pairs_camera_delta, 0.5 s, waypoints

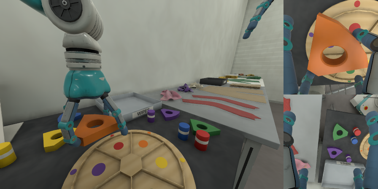R 360 -181 250, 0 96 27, -100 2 -6, 126, tips 0 -73 123, 72 0 123, 0 72 123, -72 0 123. L -112 73 219, -2 96 27, 21 -26 94, 84, tips 0 51 123, 75 0 122, 0 -46 123, -76 0 122. Base. Camera 242, 0 -96 -27

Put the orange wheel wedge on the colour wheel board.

R: position x=+0 y=+0 z=+0 rotation rx=-0.2 ry=-0.1 rz=+0.0 thumb thumb_x=+0 thumb_y=+0 thumb_z=+0 index index_x=+0 index_y=+0 index_z=+0 | L: position x=+90 y=+0 z=+42 rotation rx=-0.1 ry=+8.7 rz=+2.1 grip=-14 thumb thumb_x=+0 thumb_y=-21 thumb_z=-3 index index_x=+0 index_y=+0 index_z=+0 middle middle_x=+0 middle_y=+28 middle_z=-6 ring ring_x=+0 ring_y=+0 ring_z=+0 | base forward=+0 left=+0 turn_left=+0.0
